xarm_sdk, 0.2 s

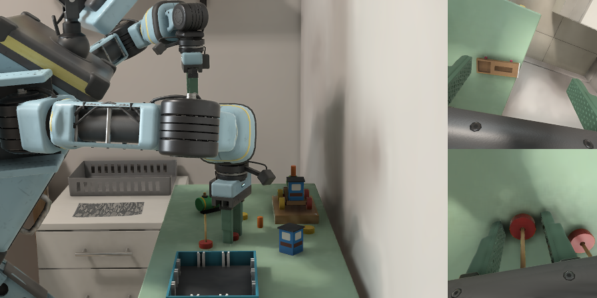R 463 -143 13, 0 0 -100, -45 -89 0, 43. L 411 282 235, 0 0 -100, 0 100 0, 110. Base. Camera 307 -1586 509, 10 97 -21, 99 -10 -2
right.set_servo_cartesian([463.0, -142.7, 12.8, 179.9, 0.2, -27.1])
right.set_gripper_position(330)
left.set_servo_cartesian([410.7, 282.5, 235.5, -180.0, 0.0, -180.0])
left.set_gripper_position(850)
base.move(0.0, 0.0, 0.0)

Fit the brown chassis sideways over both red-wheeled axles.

right.set_servo_cartesian([463.0, -142.6, 36.2, 179.9, 0.2, -27.0])
left.set_servo_cartesian([422.5, 279.4, 218.6, -180.1, 1.5, -179.7])
left.set_gripper_position(726)
